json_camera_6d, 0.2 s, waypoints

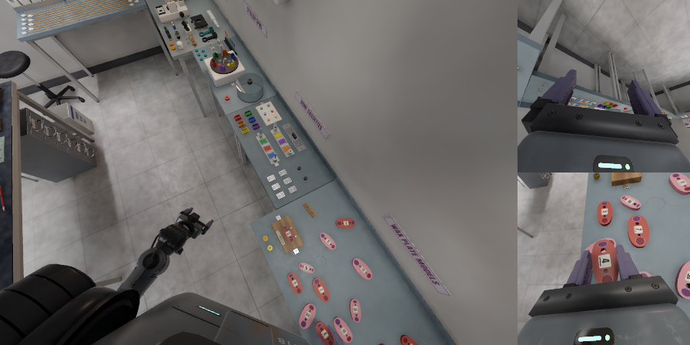R 262 638 711, -44 -39 81, 83 -52 20, 45. L -254 194 784, 9 -8 99, -86 -50 4, 94. Base. Camera 984, 0 -36 -93
{"right": {"position": [0.262, 0.638, 0.711], "rotation": [-0.341, -0.764, -0.548, 0.832, -0.517, 0.202], "gripper": 0.045}, "left": {"position": [-0.254, 0.194, 0.784], "rotation": [-0.498, 0.860, 0.113, -0.863, -0.504, 0.040], "gripper": 0.094}, "base": [0.000, 0.000, 0.000]}

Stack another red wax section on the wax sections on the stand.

{"right": {"position": [0.254, 0.609, 0.709], "rotation": [-0.336, -0.766, -0.547, 0.837, -0.510, 0.199], "gripper": 0.035}, "left": {"position": [-0.254, 0.194, 0.784], "rotation": [-0.498, 0.860, 0.113, -0.863, -0.504, 0.040], "gripper": 0.094}, "base": [0.000, 0.000, 0.000]}
